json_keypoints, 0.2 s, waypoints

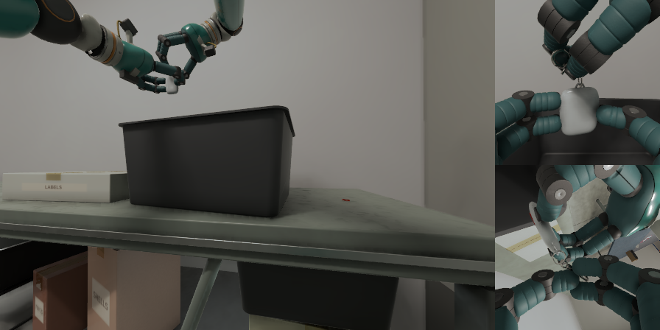R 658 -180 368, 41 65 -64, -55 74 39, 0, tips 0 -7 130, 12 4 131, -12 1 129. L 652 -203 324, 47 -88 1, -88 -47 -1, 29, tips 0 25 130, 12 -21 130, -12 -21 130. Camera 170 -59 101, 76 -65 1, -65 -76 0
{"right": {"points": [607.9, -257.7, 444.6, 663.0, -187.1, 364.1, 652.0, -172.3, 371.9], "thumb": [0.0, -7.3, 130.0], "index": [11.5, 3.8, 131.0], "middle": [-11.5, 0.6, 129.4]}, "left": {"points": [594.8, -97.1, 322.4, 630.0, -214.4, 323.4, 673.3, -191.1, 323.8], "thumb": [0.0, 25.2, 130.3], "index": [11.5, -21.3, 130.0], "middle": [-11.5, -20.9, 130.4]}}

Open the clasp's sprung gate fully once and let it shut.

{"right": {"points": [608.3, -257.4, 443.9, 663.5, -186.8, 363.4, 652.2, -171.9, 371.4], "thumb": [0.0, -4.3, 128.0], "index": [11.5, -0.3, 128.8]}, "left": {"points": [594.6, -97.3, 323.1, 636.1, -211.2, 324.1, 666.7, -194.8, 324.5], "thumb": [0.0, 17.9, 126.9], "index": [11.5, -15.7, 128.0], "middle": [-11.5, -15.4, 128.8]}}
